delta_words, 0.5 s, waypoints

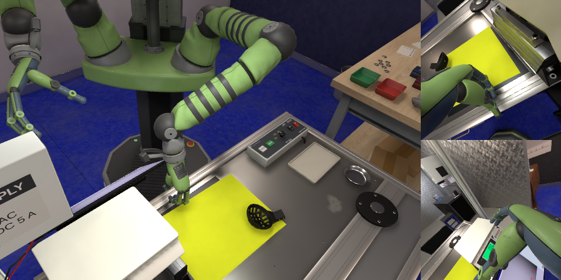R -309 475 555, 73 60 -34, -47 6 -88, 118, tips 15 -28 141, 23 110 144, 6 110 144. L -65 800 598, -25 94 25, -65 -35 68, 28, tips 15 -18 147, 23 -58 142, 6 -64 144. Camera 1625, 6 68 73, 100 -8 0

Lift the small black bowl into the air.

R right 1 L left 4 up 10 away 4 tipaway 0 open 3t500501500i500495502m500499500
